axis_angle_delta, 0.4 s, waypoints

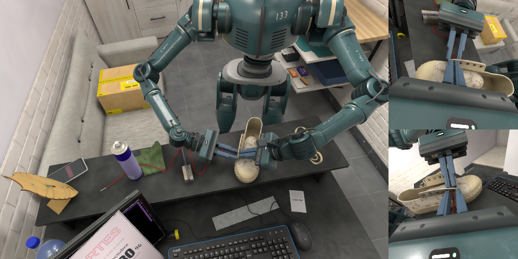R 493 -47 52, 7 97 -24, 98 -11 -15, 14. L 497 -17 66, -17 -75 -64, -98 10 15, 2. Base. Camera 951 -30 785, -59 -19 -79, -20 98 -9

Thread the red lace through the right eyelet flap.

right position: -0.8 -1.2 2.0; rotation: 0.10 -0.70 0.70 0.3
left position: 0.0 -0.1 -0.1; rotation: 0.68 -0.70 0.22 0.3; gripper: 0.0
base: 0.0 0.0 0.0
